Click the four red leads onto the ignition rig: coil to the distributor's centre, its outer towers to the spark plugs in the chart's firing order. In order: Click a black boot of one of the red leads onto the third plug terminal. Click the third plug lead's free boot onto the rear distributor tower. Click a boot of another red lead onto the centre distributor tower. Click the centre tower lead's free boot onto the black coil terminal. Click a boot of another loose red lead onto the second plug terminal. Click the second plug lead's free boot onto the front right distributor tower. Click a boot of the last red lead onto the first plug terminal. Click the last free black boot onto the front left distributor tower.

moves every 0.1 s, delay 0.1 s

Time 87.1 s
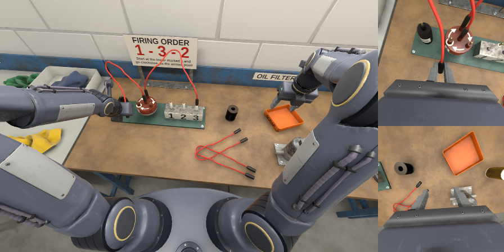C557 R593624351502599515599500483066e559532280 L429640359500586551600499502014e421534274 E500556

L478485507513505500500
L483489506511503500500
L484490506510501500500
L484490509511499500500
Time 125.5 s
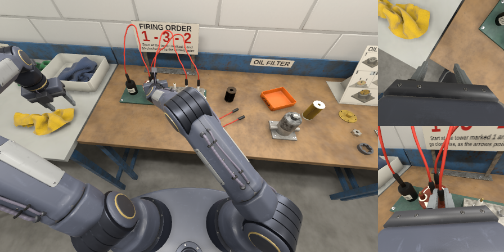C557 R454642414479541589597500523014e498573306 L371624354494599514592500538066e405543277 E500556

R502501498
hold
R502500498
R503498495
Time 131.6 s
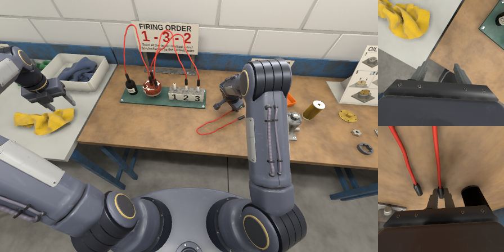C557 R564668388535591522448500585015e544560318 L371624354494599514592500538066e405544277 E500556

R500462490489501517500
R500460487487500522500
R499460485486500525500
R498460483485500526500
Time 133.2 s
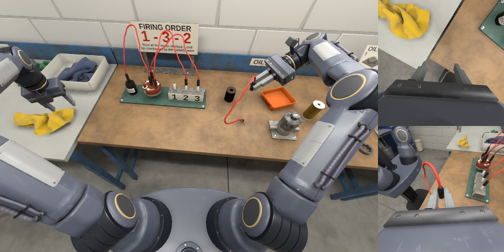C557 R559602362416548474470500595015e590558302 L370624354494599514592500538066e404544277 E500556

R476456500499513503500
R466467507500517501500
R460479512500521500500
R458488513500525500500
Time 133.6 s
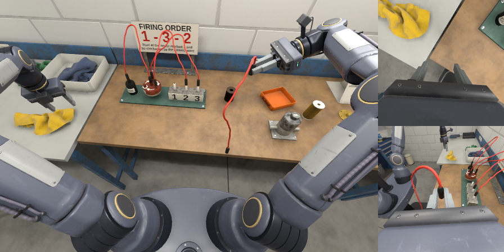C557 R552585361410542487486500599015e588547291 L370624354494599514592500538066e405544277 E500556

R459496514500527500500
R459500515500529500500
R458500515500530500500
R457500515500529500500
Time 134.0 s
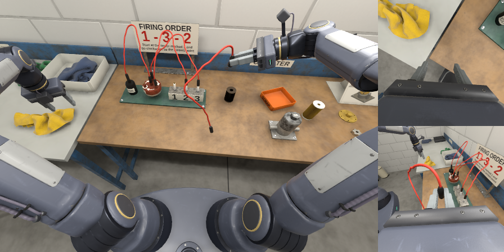C557 R534580367411542520522501597015e582538277 L371624354494599514592500538066e405544277 E500556

R458501515501527499500
R460505515501525499500
R464510513500524499500
R472518512500522500500
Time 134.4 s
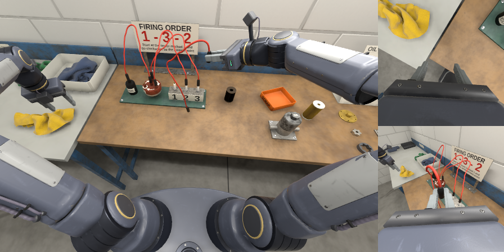C557 R514581375429542557563500578015e577534270 L371624354494599514592500538066e405544278 E500556

R479527511501521500500
R484537512501519500500
R486543513500516499500
R484546517500513500500
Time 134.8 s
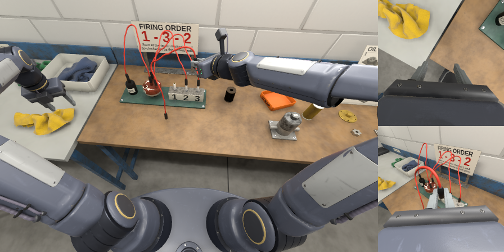C557 R503592381450542576583500555015e574535278 L371624354494599514592500538066e405544278 E500556

R479545521501509500500e493530559
R474545526501507500500e485535560
R472543529500506500500e476537555
R469539531500505500500
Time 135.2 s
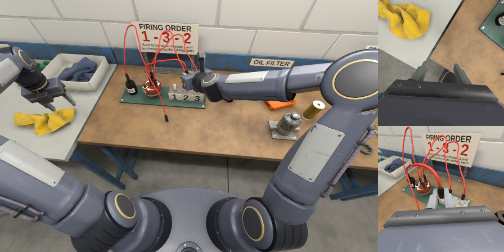C557 R494613390462542582591500542015e570547301 L371624354494599514592500538066e405544277 E500556

R469535533501505500500
R476529533501504500500
R483524532
R492518529501501500500
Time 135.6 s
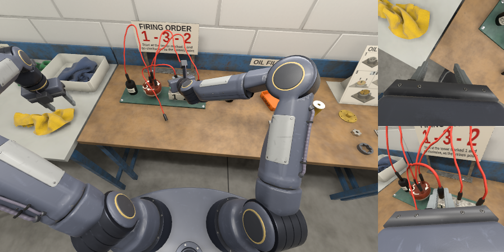C557 R482628404468542585594500535015e557561319 L371624354494599514592500538066e405544277 E500556

R498514523
R502508515
R503504510500500500500
R502501504
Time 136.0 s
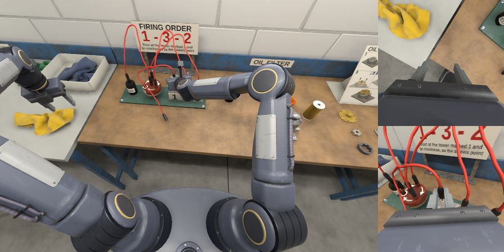C557 R480635414469542585594500534015e552569324 L371624354494599514592500538066e405543277 E500556

hold
hold
hold
hold
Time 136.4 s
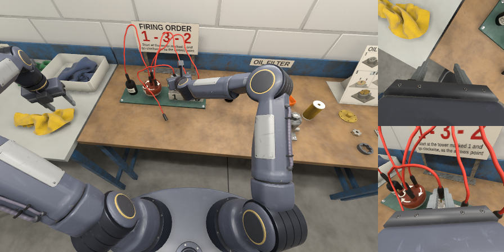C557 R480636416469542585594500534015e551570325 L371624354494599514592500538066e405543277 E500556

hold
hold
R500501498
R500504498
R500507498
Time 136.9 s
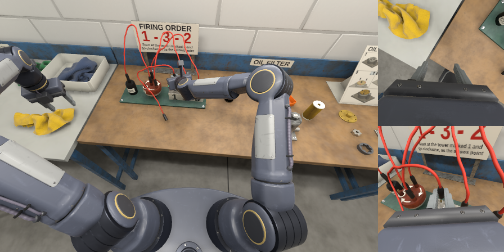C557 R480636415469542585594500534015e551570325 L371624354494599514592500538066e405544277 E500556

R500508498
R500508498
R500508498
R501509499
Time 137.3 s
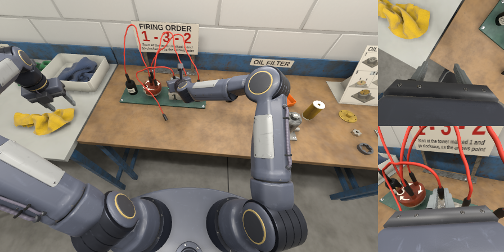C557 R479640415469542585594500534015e551573326 L371624354494599514592500538066e405544277 E500556

R501512499e502514507
R501516500e503515507
R501520500e500514506
R501522500498500500500e498512505
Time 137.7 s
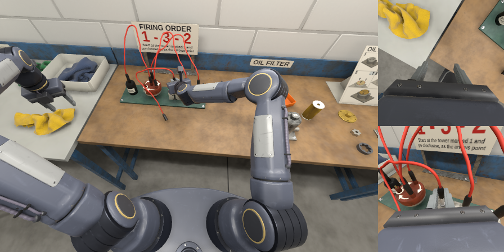C557 R479641416469540586594500534015e552576328 L371624355494599514592500538066e405544278 E500556

R501524500
R501524500
hold
hold
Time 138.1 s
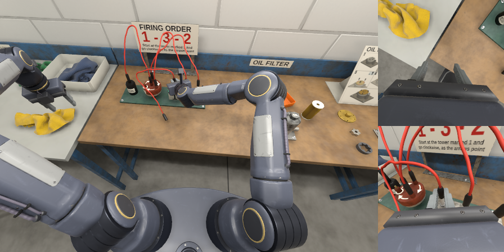C557 R479642416469537588594500534015e553578330 L370624355494599514592500538066e405544279 E500556

hold
R501515500
R501509500
R501503500
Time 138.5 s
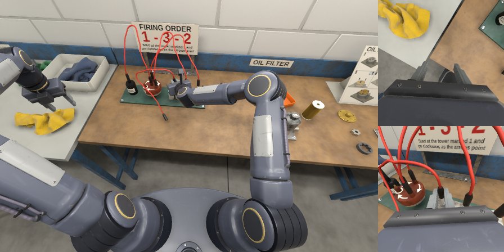C557 R479643416469537587594500534015e553578330 L371624355494599514592500538066e405544279 E500556

R501498500
R501497500
hold
hold
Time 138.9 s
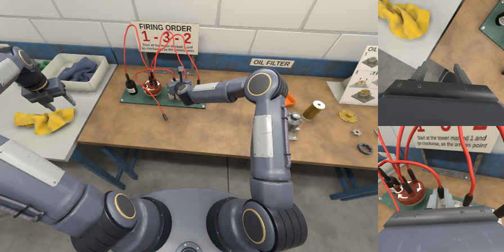C557 R479642415469541586594500534015e552575327 L371624354494599514592500538066e405544277 E500556

hold
R501497500500500500511
R501498500
hold
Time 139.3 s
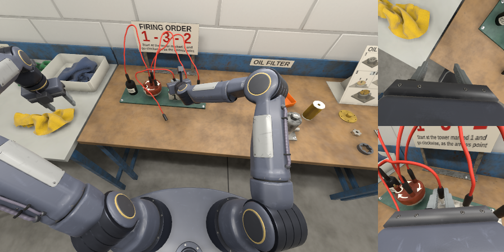C557 R479643415469542585594500534015e552575327 L371624354494599514592500538066e405544277 E500556

R501499499 L502499499
L507501500
R502501497 L515502502500499500500
R503498496 L529505504
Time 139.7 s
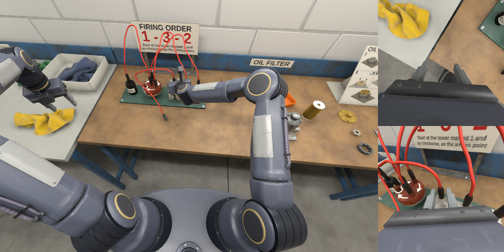C557 R479642415469542585594500534026e552575327 L372624354494599514592500538066e405543277 E500556

R503496493 L541507507500498500500
R505493487 L552509509499497500500
R507491481500499500500 L557511510499497499470
R511487474498496499500 L560512511499497499500
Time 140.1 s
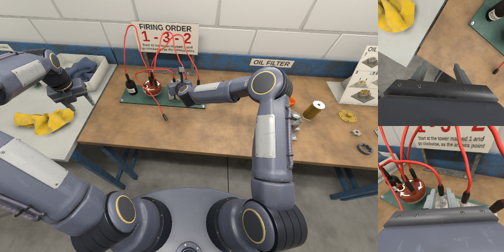C557 R481641411469542585594500534026e553573326 L390628358494599512591500542066e409542278 E500556

R515484466495494498540e523472481 L561512511499497499500
R523483464492491496500 L560511510499497500500
R531484463490489495500 L561512510499497500500
R541487466489488494500 L562512511500496499500
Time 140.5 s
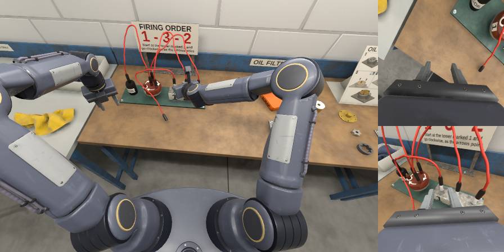C557 R486635399464548580591500542036e562562318 L412633362494599511589500545052e414542285 E500556

R547491470489488494500 L561512511500496499500
R551492474489489494500 L559514511499497499500e518510527
R555492475489492493500 L558517511499497499500e520512529
R556492476489495492500e482472462 L555522509499497499500e523513530
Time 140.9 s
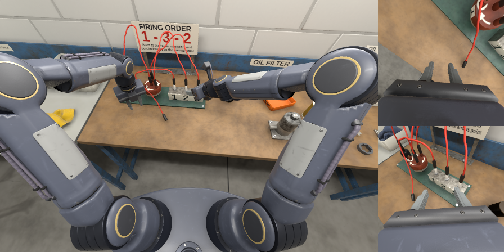C557 R507630385456565562582500558066e566544300 L441640368494599509586500550036e421544295 E500556

R557493476488498492500 L552526507500497499500e526515530
R559496476488502492500 L547532506500497499500e526518529
R559496477488505492500 L540535505500497499500e524520528
R558496477488509492500 L527532505
